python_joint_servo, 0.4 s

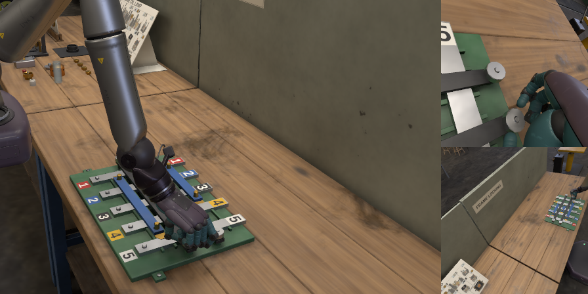R joints 44 52 -3 114 -1 -22 4, 396 -341 33, 0 0 -100, 66 -75 0, 22, tips 17 21 106, 17 73 108, 6 44 74, -10 40 66, -21 39 60. Torso joints 768. Base. Camera -7 -1088 702, 47 76 -45, 86 -51 5
arm.servo_j([0.770, 0.904, -0.054, 1.982, -0.013, -0.389, 0.071])
arm.gripper.move(0.022)
arm.move_thumb(0.017, 0.021, 0.106)
arm.move_index(0.017, 0.073, 0.108)
arm.move_middle(0.006, 0.044, 0.074)
arm.move_ring(-0.010, 0.040, 0.066)
arm.move_little(-0.021, 0.039, 0.060)
torso.move(0.768)
base.move(0.000, 0.000, 0.000)

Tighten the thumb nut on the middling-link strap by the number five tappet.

arm.servo_j([0.754, 0.833, -0.056, 1.986, -0.009, -0.321, 0.068])
arm.gripper.move(0.023)
arm.move_thumb(0.017, 0.020, 0.107)
arm.move_index(0.016, 0.073, 0.108)
